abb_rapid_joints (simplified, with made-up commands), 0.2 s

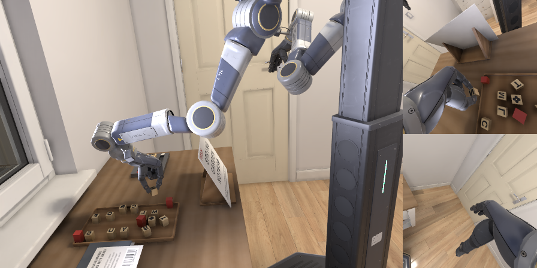R joints -66 50 72 128 -37 -97 -36, 422 -165 335, 0 0 -100, 100 0 0, 96, tips 15 -12 123, 21 106 124, 4 106 125, -13 107 122, -28 104 102. L joints 89 40 -45 49 52 -107 -137, 248 525 76, 0 2 -100, -13 99 2, 7, tips 15 -30 124, 16 -59 125, 6 -44 69, -10 -40 60, -21 -40 55. Torso joints 688. Base. Camera -587 724 550, 85 -40 -34, -46 -88 -10
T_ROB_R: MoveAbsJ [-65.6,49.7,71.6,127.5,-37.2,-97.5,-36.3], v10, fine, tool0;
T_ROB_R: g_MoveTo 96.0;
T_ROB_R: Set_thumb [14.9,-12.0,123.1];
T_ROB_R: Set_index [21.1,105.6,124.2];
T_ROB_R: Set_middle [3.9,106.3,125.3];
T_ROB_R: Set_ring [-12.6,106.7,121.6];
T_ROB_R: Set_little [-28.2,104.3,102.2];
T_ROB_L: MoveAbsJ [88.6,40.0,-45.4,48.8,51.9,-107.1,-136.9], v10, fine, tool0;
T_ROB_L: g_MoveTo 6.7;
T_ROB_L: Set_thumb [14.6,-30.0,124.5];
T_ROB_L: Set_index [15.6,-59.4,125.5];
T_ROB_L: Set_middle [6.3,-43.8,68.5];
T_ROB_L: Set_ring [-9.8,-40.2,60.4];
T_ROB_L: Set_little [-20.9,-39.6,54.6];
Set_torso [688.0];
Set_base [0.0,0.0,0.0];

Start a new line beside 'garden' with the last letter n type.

T_ROB_R: MoveAbsJ [-65.6,49.7,71.6,127.4,-37.2,-97.4,-36.2], v10, fine, tool0;
T_ROB_L: MoveAbsJ [88.2,33.7,-39.3,58.6,52.8,-101.9,-116.7], v300, fine, tool0;
T_ROB_L: g_MoveTo 0.0;
T_ROB_L: Set_thumb [16.6,-45.0,119.5];
T_ROB_L: Set_index [18.6,-44.4,120.4];
T_ROB_L: Set_middle [6.3,-43.8,65.5];
T_ROB_L: Set_ring [-9.8,-41.1,57.4];
T_ROB_L: Set_little [-20.9,-39.7,52.5];
